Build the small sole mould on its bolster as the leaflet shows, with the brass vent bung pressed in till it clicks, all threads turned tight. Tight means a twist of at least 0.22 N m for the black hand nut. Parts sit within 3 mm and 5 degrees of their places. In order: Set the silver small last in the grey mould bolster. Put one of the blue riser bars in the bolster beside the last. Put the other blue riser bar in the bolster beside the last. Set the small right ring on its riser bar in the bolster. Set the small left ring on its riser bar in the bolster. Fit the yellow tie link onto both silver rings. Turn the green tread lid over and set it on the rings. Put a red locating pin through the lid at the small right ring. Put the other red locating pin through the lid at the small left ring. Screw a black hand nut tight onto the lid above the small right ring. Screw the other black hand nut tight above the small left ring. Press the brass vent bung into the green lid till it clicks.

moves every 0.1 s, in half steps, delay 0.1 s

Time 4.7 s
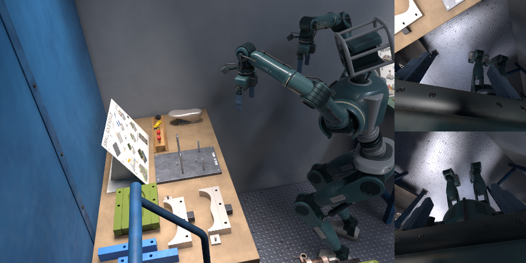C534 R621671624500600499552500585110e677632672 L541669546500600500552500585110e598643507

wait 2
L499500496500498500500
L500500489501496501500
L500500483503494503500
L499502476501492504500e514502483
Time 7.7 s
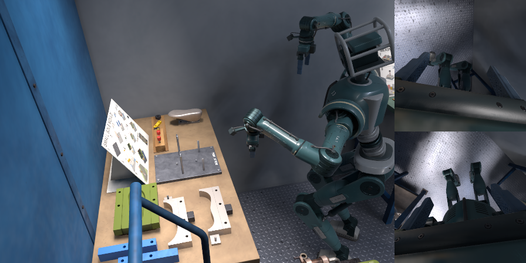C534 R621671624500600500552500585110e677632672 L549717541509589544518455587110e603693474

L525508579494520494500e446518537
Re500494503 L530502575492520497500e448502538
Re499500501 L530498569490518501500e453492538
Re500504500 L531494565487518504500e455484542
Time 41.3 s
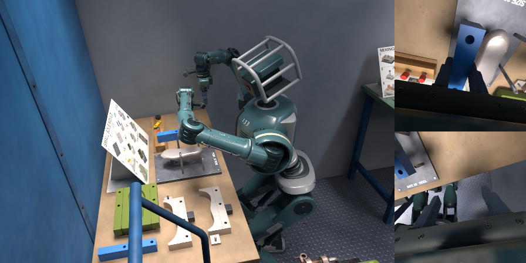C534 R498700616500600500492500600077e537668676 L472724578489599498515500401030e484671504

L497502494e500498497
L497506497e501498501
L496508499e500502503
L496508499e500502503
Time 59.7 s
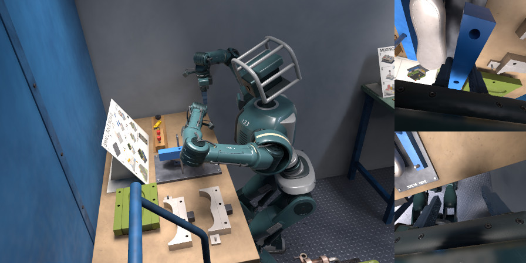C534 R497700616500600500492500600077e537669676 L473724542465594495515500401030e489669469

L499500501
hold
L497500500
L496500499
L497500497
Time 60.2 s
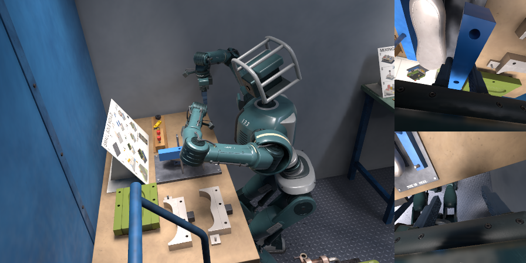C534 R497700616500600500492500600077e537669676 L473724542465594494515499401030e488669470

hold
L500500497
L501500499
hold
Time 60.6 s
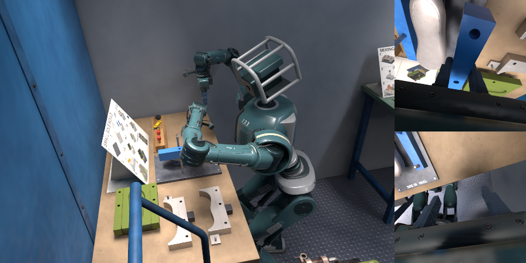C534 R497700616500600500492500600077e537669676 L473724542465594495515500401030e489669469

L501500501
L500500503
L497500503
L496500501e501496499
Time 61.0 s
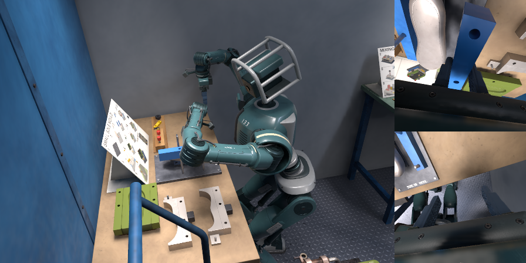C534 R497700616500600500492500600077e537669676 L473724542465593494515499401030e488669470

Le503496497
L496500499
L496500496
L499500496
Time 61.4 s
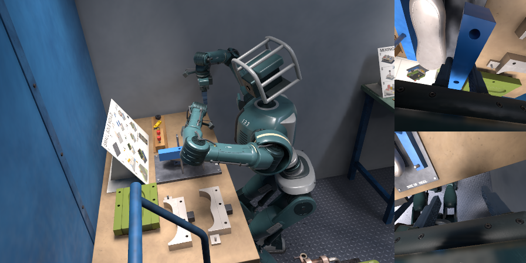C534 R498700616500600500492500600077e537669676 L473724542465594494515499401030e489668470

L500502497
L499504499
L499506501
hold
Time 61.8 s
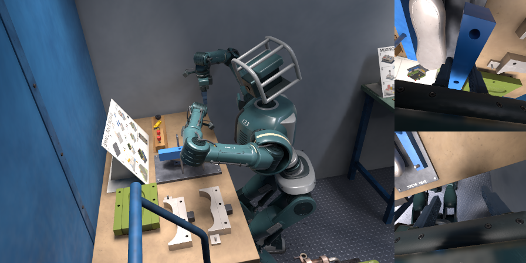C534 R497700616500600500492500600077e537669676 L473724542465593495515500401030e489668469

hold
L497502500
L497500500
L497498500
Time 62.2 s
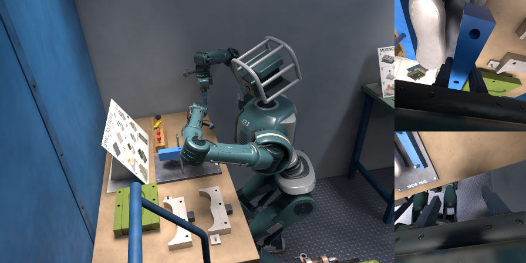C534 R498700616500600500492500600077e537669676 L473724542465593494515499401030e489668470

L496500499
L497500497
hold
L500500497
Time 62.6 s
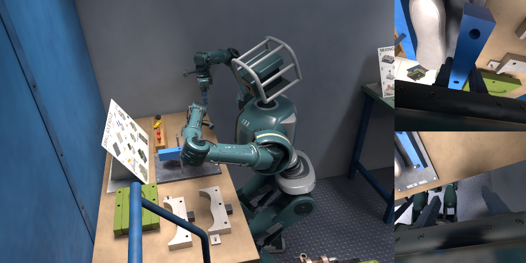C534 R498700616500600500492500600077e537669676 L473724542465594495515500401030e489669469

L501500499
L501500501
L500500503
L499500504
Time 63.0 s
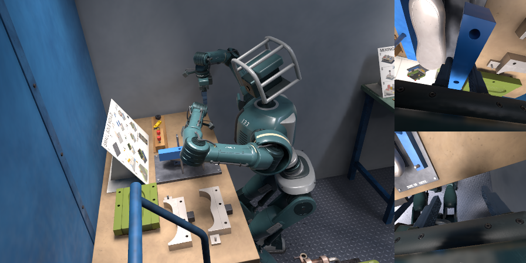C534 R497700616500600500492500600077e537669676 L473724542465593494515500401030e489668469

L497500503
L496500501
L494500497
L496500496
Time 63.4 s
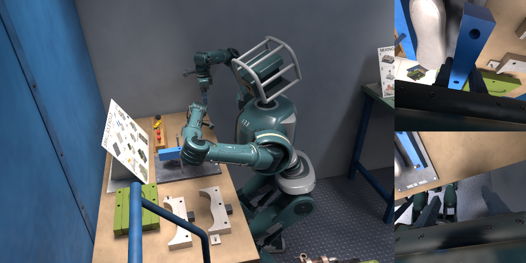C534 R497700616500600500492500600077e537669676 L473724542465594494515499401030e489668470

L497500494
L499500496
L501500499
L501500501
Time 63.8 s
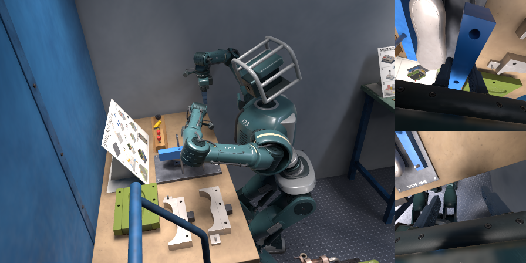C534 R497700616500600500492500600077e537669676 L473724542465594495514500401030e489669469

L503500503
L500500503
L496500504
L493496501
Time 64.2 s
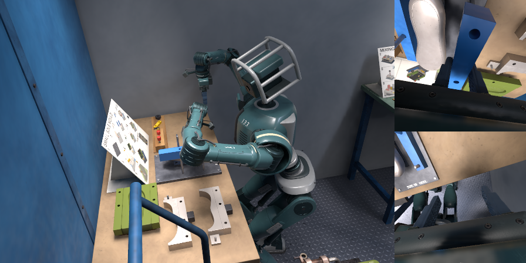C534 R497700616500600500492500600077e537669676 L473724542465594494515499401030e489669470

L494494500
L494494497
L496494496
L497494494
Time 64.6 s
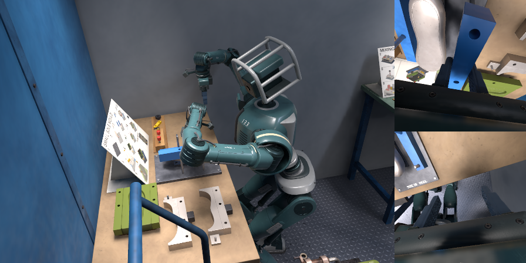C534 R497700616500600500492500600077e537669676 L473724542467594494515499401030e488669470

L500496494
L499498499
L499500501
hold
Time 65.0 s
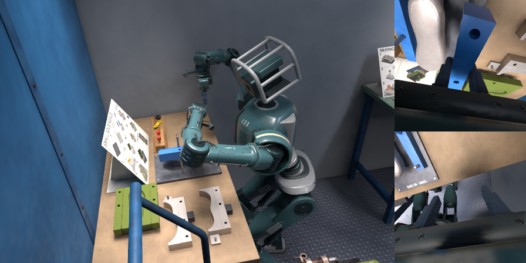C534 R497700616500600500492500600077e537669676 L473725542466594495514500401030e489669469

hold
hold
L497516500
L499534501
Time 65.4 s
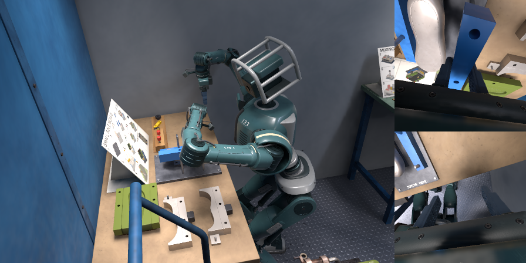C534 R497700616500600500492500600077e537669676 L473725542466594495515500401030e488670469

L499536499
L499526499e496508501
L499524499e497506503
L499530501e494510506
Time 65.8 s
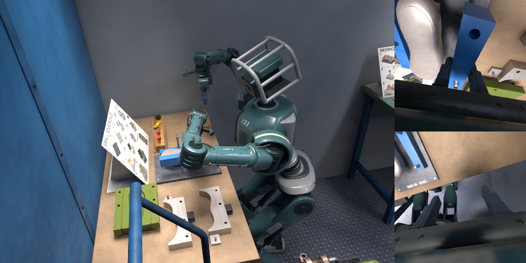C534 R497700616500600500492500600077e537669676 L473733542466594495515500401030e487673470

L499542501e492520506
L499550499e492522508
L499552499
L500542500
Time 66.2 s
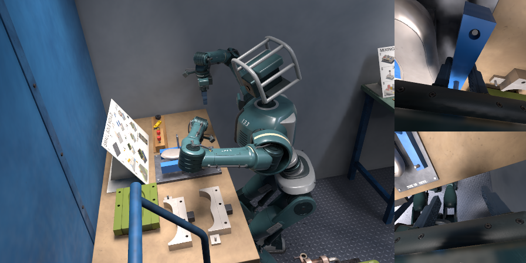C534 R497700616500600500492500600077e537669676 L473743542465594495515500401030e485677471

L500530500
L500518500
L500508500
hold
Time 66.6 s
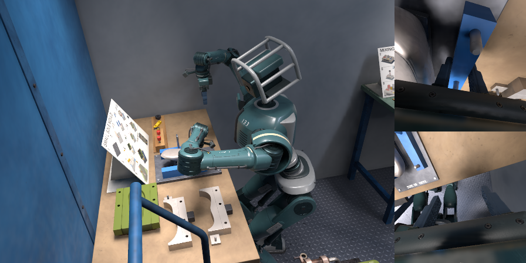C534 R497700616500600500492500600077e537669676 L473750542465594495515500401030e484681472

hold
L500496500
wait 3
L500500500500500500513
hold
hold
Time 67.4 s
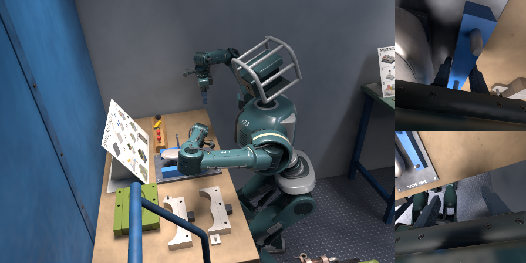C534 R497700616500600500492500600077e537669676 L473750542465594495515500401037e484681472

hold
L500496500
L500482500
L500464500
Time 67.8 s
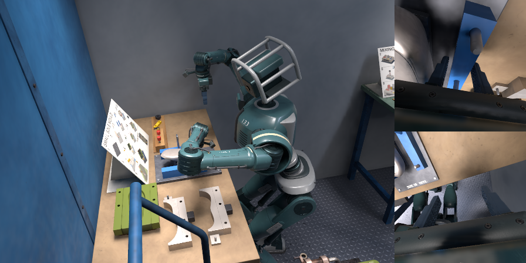C534 R497700616500600500492500600077e537669676 L473749542465594495515500401043e484681472

L501444499
L500428500
L500418500
L500412500
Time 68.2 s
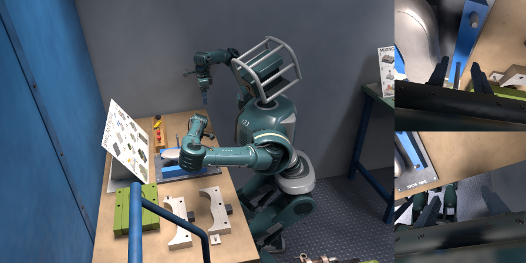C534 R497700616500600500492500600077e537669676 L473736542465594495515500401043e486675470

L500410500e520454494
L500414500
L500424500
L500444500
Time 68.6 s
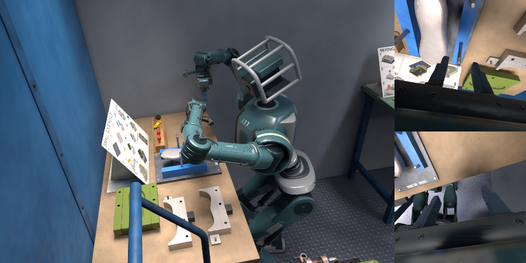C534 R497700616500600500492500600077e537668676 L473717542465594495515500401043e490666469

L500472500
hold
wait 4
L499502501
hold
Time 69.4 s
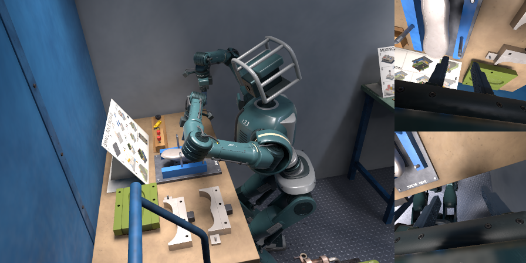C534 R497700616500600500492500600077e537669676 L473711542465594494515500401043e491663469

hold
hold
B499499502
B495493509
B489484519
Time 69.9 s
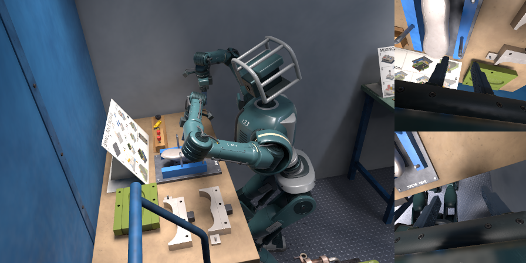C534 R497700616500600500492500600077e536668676 L473712542465594494515500401043e493664470

B484477527
B481474531
B482475529
B487481522
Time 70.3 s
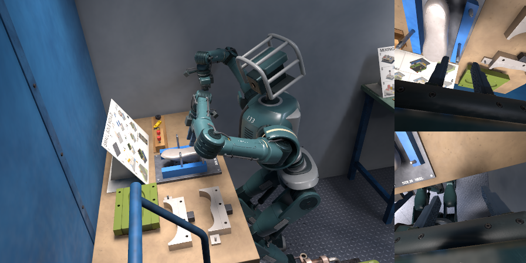C534 R499700619500600500485500599077e534668682 L480711543466594492522500402043e504664472

B494491512
hold
hold
hold
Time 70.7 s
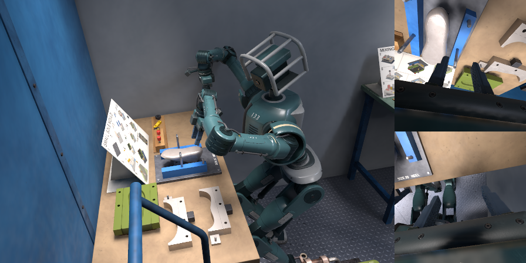C534 R500700621500600500481500598077e532669685 L484712544466594490527500404043e511663475

hold
hold
L511498475501502496503
L526496446503504492507
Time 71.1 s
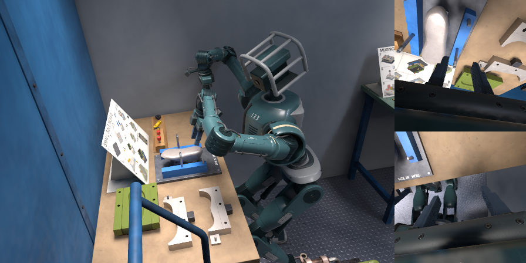C534 R500700621500600500481500598077e532669685 L484711544466594490526500404043e511663474

L540502418503504489500
L547510400503504486504
L551522390503504486500e577540395
L551532390503506489504e589546400
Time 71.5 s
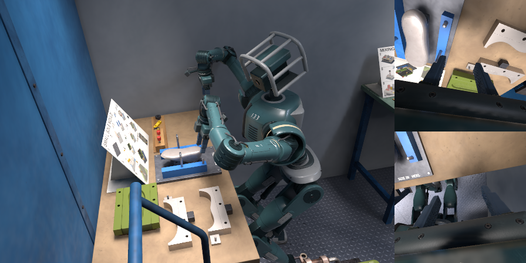C534 R500700621500600500481500598077e532669685 L492712528473596493524500403054e519669458

L551542393503506489500
L548550395501504487503
L547558400501504487500
L545566407501504487500
